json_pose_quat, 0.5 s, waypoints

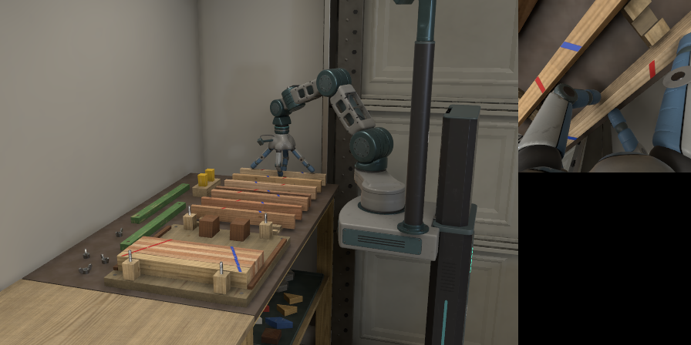R 529 -329 53, -1 0 -100, 8 -100 -1, 23, tips 0 -21 157, 124 0 138, 0 21 157, -124 0 138. Base. Camera -253 1741 679, 38 -88 -27, -92 -39 -1
{"arm": {"position": [0.529, -0.329, 0.053], "rotation": [0.003, -0.999, -0.039, 0.003], "gripper": 0.023, "thumb": [0.000, -0.021, 0.157], "index": [0.124, 0.000, 0.138], "middle": [0.000, 0.021, 0.157], "ring": [-0.124, 0.000, 0.138]}, "base": [0.000, 0.000, 0.000]}

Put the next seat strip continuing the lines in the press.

{"arm": {"rotation": [0.002, -0.999, -0.039, 0.002], "gripper": 0.014, "thumb": [0.000, -0.015, 0.157], "index": [0.123, 0.000, 0.138], "middle": [0.000, 0.016, 0.157], "ring": [-0.123, 0.000, 0.138]}}
